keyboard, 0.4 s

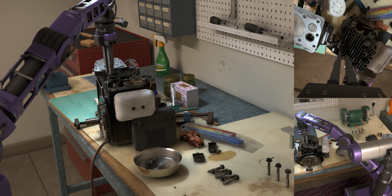R -161 410 1531, 1 100 4, 58 3 -81, 12. Camera 663, -2 32 95, 100 7 0

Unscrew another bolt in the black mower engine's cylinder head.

> w1 i1 e28 j1 z15
